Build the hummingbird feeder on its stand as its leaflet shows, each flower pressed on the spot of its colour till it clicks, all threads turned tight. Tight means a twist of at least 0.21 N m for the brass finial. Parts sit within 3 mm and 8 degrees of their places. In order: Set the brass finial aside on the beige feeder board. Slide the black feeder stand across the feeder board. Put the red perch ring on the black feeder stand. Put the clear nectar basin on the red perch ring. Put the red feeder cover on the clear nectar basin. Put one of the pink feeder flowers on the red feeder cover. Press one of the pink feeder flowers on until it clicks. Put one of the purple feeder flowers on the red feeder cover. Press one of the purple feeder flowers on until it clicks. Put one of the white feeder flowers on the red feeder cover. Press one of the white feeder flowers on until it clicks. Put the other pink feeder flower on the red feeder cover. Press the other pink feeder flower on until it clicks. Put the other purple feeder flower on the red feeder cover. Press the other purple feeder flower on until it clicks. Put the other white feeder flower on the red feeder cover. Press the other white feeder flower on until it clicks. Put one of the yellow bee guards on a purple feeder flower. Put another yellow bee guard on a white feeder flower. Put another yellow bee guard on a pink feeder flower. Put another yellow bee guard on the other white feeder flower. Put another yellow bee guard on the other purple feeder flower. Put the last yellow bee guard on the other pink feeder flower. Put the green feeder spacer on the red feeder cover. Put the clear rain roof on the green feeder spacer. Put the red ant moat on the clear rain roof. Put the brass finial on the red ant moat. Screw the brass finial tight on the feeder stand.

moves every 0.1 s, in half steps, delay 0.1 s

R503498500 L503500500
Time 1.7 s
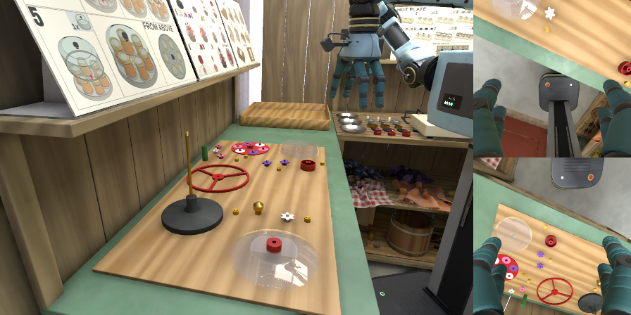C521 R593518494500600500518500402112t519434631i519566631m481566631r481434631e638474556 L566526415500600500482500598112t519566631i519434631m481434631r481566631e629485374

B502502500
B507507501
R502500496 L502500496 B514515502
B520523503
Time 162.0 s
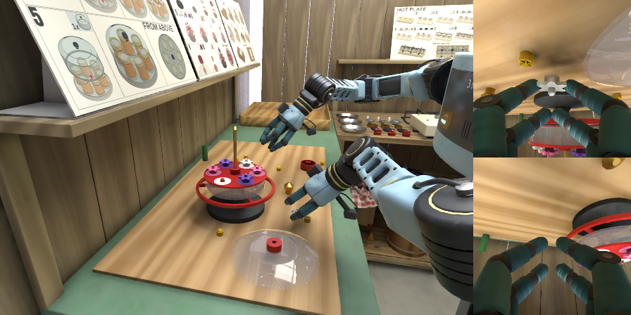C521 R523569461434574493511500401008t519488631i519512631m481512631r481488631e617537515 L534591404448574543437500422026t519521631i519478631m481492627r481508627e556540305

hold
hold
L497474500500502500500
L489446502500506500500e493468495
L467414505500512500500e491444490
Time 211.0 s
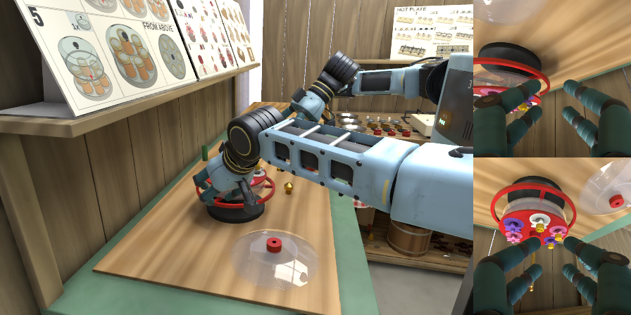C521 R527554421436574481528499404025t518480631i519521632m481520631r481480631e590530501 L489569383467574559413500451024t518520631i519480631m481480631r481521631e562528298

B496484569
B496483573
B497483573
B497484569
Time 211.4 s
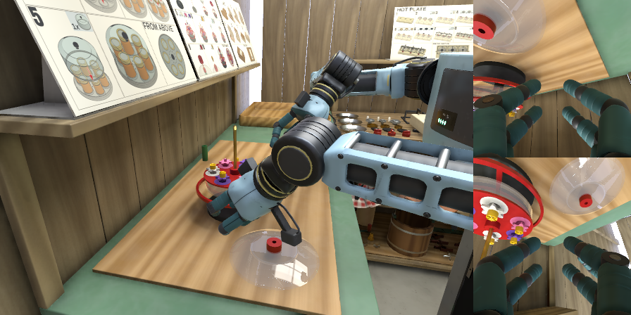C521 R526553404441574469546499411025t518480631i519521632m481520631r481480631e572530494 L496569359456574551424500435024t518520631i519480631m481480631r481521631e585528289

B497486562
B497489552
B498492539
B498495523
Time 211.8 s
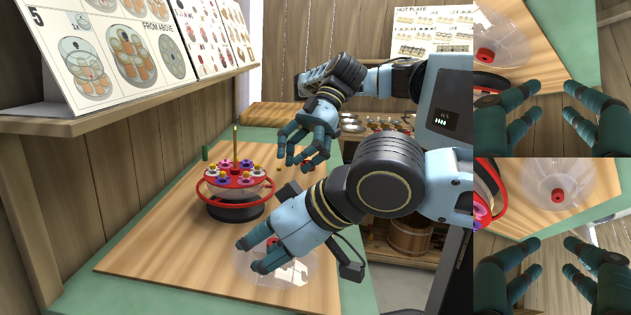C521 R528554387448574458562499421025t518480631i519521632m481520631r481480631e557530485 L507569338448574542437500422024t518520631i519480631m481480631r481521631e608528286

hold
hold
hold
hold
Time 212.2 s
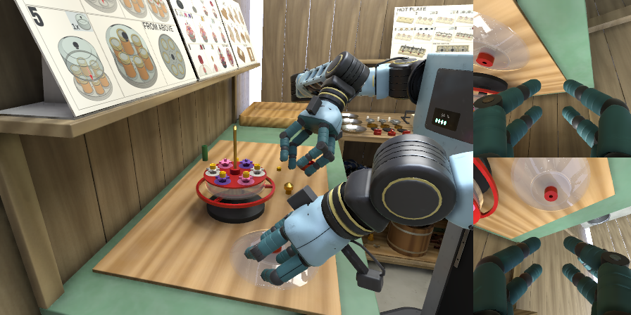C521 R529554384449574456565499424025t518480631i519521632m481520631r481480631e554530482 L510569333446574540441500420024t518520631i519480631m481480631r481521631e613528285

hold
R504504526500494500500
R506510551500486500500
R505516587500478500500
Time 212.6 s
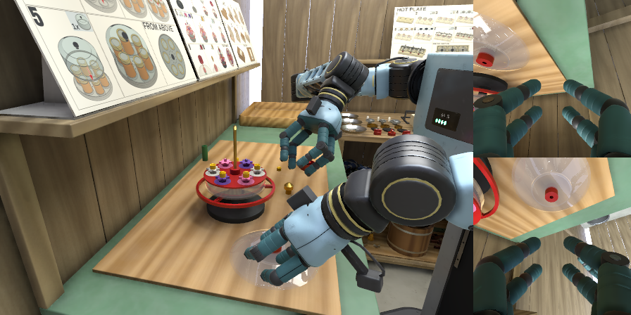C521 R530554385450574456566499425025t518480631i519521632m481520631r481480631e554530483 L510569333446574540440500420024t518520631i519480631m481480631r481521631e613528285

R506518611500472500500
R506518626500470500500
R507518633500470500500
R508518635500470500500
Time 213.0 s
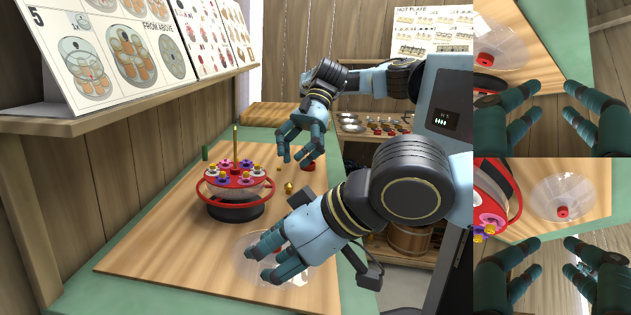C521 R530557400456574449575499434025t518480631i519521632m481520631r481480631e565531502 L510569333446574540440500420024t518520631i519480631m481480631r481521631e613528285

R507518633500470500500
R507520633500470500500
R507522633500470500500
R507526633501470501500
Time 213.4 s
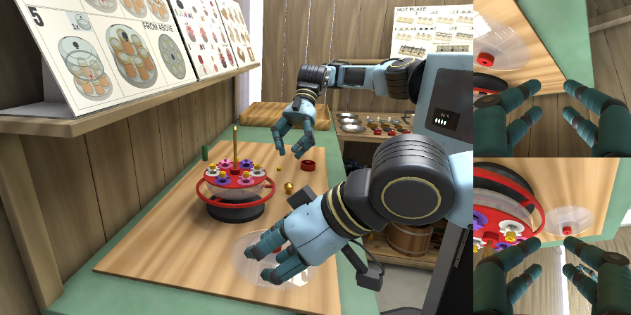C521 R532561425467574442587499450025t518480631i519521632m481520631r481479631e587525521 L510569333446574540440500420024t518520631i519480631m481480631r481521631e613528285

R506528632501470501500
R506534632500470500500e578474518
R506536632500470500500
R507540631500470500500
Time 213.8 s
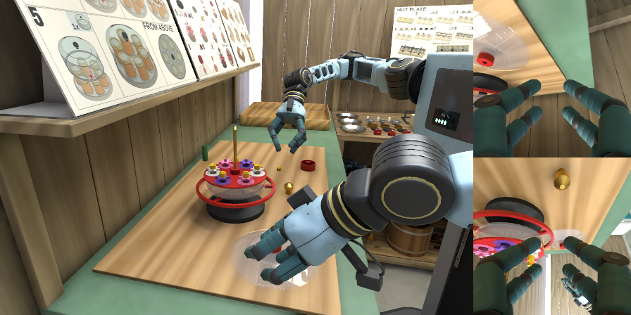C521 R533566447477574437594500466025t518480631i519521632m481520631r481479631e605517527 L510569333446574540440500420024t518520631i519480631m481480631r481521631e612528285

R509544629500472500500
R507548628500472500500
R508552625500472500500
R508558622500470500500
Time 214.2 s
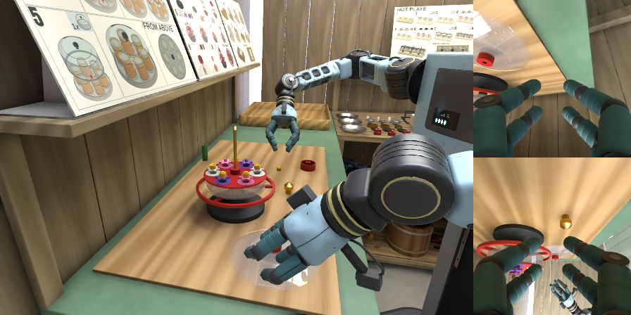C521 R534573468487574434598500481025t518480631i519521632m481520631r481479631e612516528 L510569334446574540440500420024t518520631i519480631m481480631r481521631e612528285

R508562617501470499500
R508566598501472499500
R509564573503476500500
R508558539503480500500
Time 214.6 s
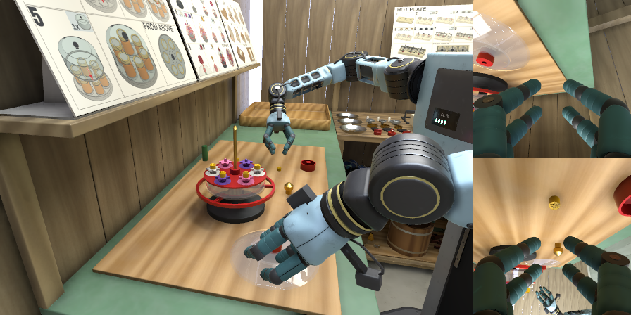C521 R535583487499574432600500497025t518480631i519521632m481520631r481479631e609517528 L510569334446574540441500420024t518520631i519480631m481480631r481521631e612528285

R506546513501486501500
R504528499
R503514497
R503504497
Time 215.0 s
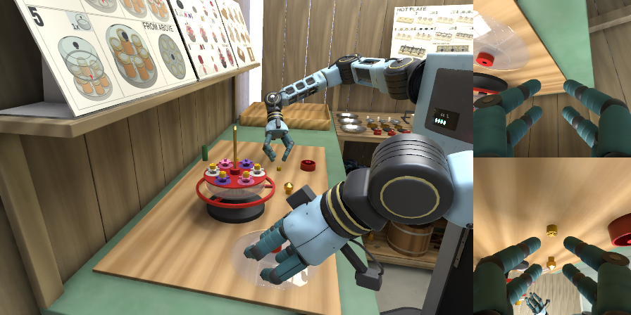C521 R536591490503574433600500505025t518480631i519521632m481520631r481479631e605520527 L510569334446574540440500420024t518520631i519480631m481480631r481521631e612528285

hold
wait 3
R502498496
hold
R503498494
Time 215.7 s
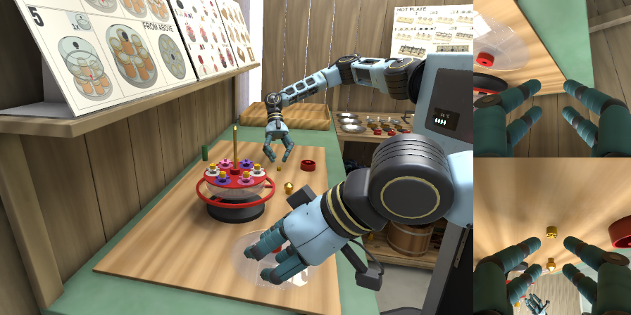C521 R536591489503574433600500505025t518480631i519521632m481520631r481479631e605520527 L510569334446574540440500420024t518520631i519480631m481480631r481521631e612528285

hold
hold
hold
R502512487
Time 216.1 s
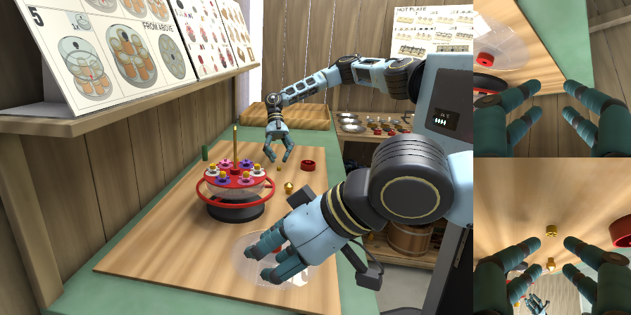C521 R536591489503574433600500505025t518480631i519521632m481520631r481479631e605520527 L510569334446574540440500420024t518520631i519480631m481480631r481521631e612528285

R503526476
R501532472
R503526476
R502514485
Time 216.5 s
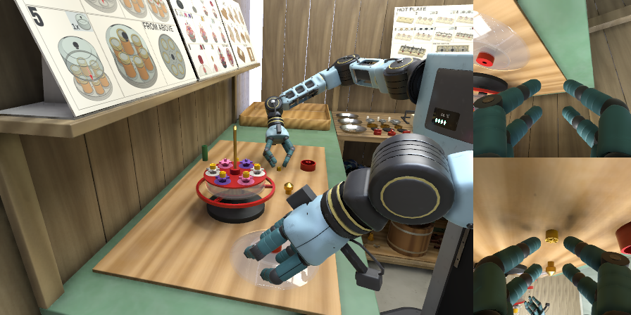C521 R536594486504574433600500505025t518480631i519521632m481520631r481479631e603520527 L510569334446574540441500420024t518520631i519480631m481480631r481521631e612528285

hold
hold
hold
Rt500505500i500494499m500496500r500504500
hold
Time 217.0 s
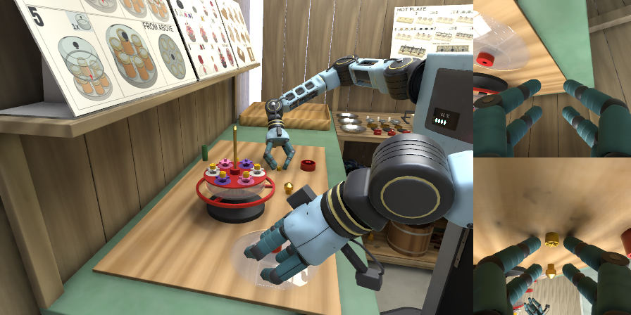C521 R536596484503574433600500505025t518480631i519521632m481520631r481479631e603521527 L510569334446574540440500420024t518520631i519480631m481480631r481521631e612528285

Rt500505500i500494500
Rm500496500r500504500
Rt500503499i500496499m500496499r500504499
Rt500506498i500492497m500492498r500508498
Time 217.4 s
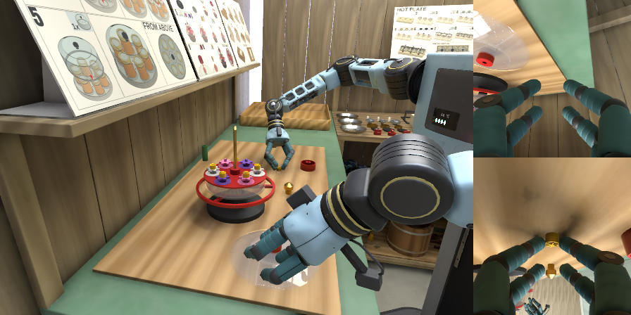C521 R536596484503574433600500505014t518485631i519515631m481516631r481484631e603521527 L510569334446574540440500420024t518520631i519480631m481480631r481521631e612528285

Rt500504499i500495498m500496499r500504499
R501494499i500495498m500497499r500503499
R501488499
R501480499t500504499
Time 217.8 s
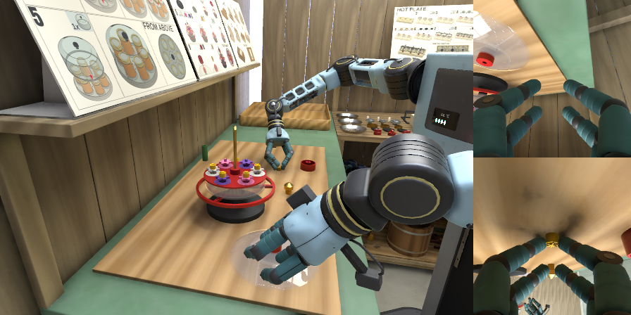C521 R536596484503574433600500505011t518486631i519514631m481511629r481489629e603521527 L510569334446574540440500420024t518520631i519480631m481480631r481521631e612528285

R501476499
R501468499
R503466500
R503472500
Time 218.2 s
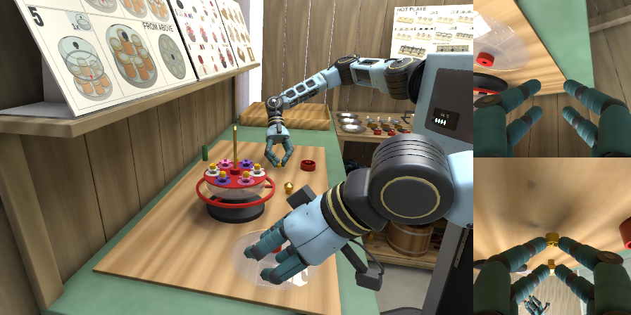C521 R536593484503574433600500505011t518487631i519514631m481510629r481489629e604520527 L510569334446574540440500420024t518520631i519480631m481480631r481521631e612528285

Rt500502499i500496499m500501501r500499501
hold
Rr500499500
hold
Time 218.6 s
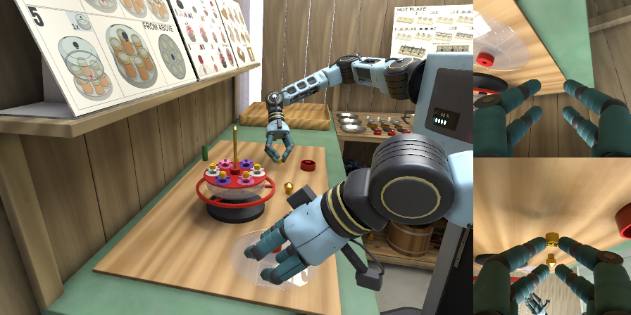C521 R536589484503574433600500505011t518486631i519514631m481511630r481489630e605519527 L510569334446574540440500420024t518520631i519480631m481480631r481521631e612528285

hold
R499476493500502500500
R495450486500506500500t500504499i500494498m500498499r500502500
R481424466500512500500i500493497m500497498r500503499
R469412445500516500500t500505498i500492497m500496498r500504499
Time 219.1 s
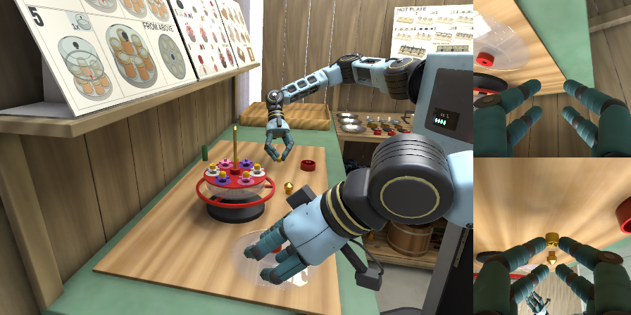C521 R536587484503574433600500504011t518487631i519514631m481511630r481489629e606519527 L510569334446574540440500420024t518520631i519480631m481480631r481521631e612528285

R456412424500518500500i500493498m500498500r500502500
R448418412500520500500t500504499i500495499m500501501r500500501
R441426405500522500500t500503499r500498501
R439434399497522500500t500502500i500496499m500503501r500497501
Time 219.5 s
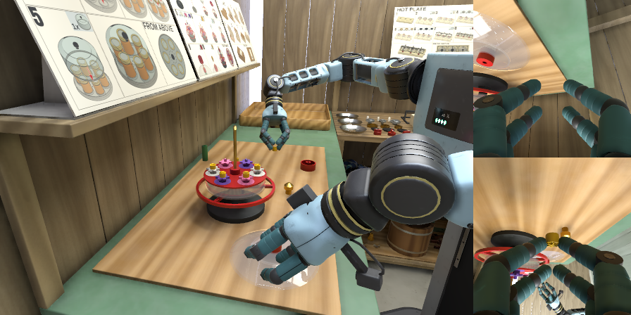C521 R529573473496575434600500494011t518487631i519514631m481509629r481491629e605518527 L510569334446574540441500420024t518520631i519480631m481480631r481521631e612528286

R438442395499524501500i500497499m500503501r500497501
R436450390499524501500t500502500m500503501r500497501
R435460389499526501500t500502499i500498499
R435470389499524501500m500502500r500498500e417520462
